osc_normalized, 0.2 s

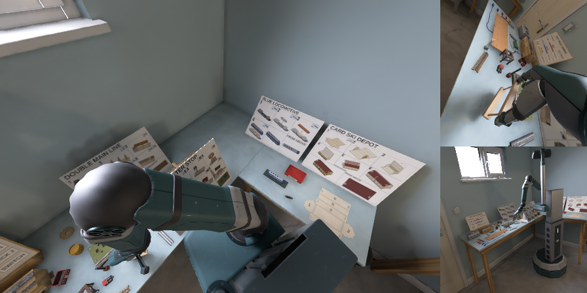R 234 426 95, 13 -3 -99, 23 97 0, 60, tips 16 -4 124, 15 98 126, 6 43 67. Base. Camera 4 133 858, 53 -34 -78, -54 -84 0

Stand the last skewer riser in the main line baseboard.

[-0.001, 0.000, 0.062, 0.000, 0.000, 0.000, 0.05, 0.000, 0.000, 0.000, 0.000, 0.000, 0.000, 0.000, 0.000, -0.006, 0.000, 0.000, 0.000]
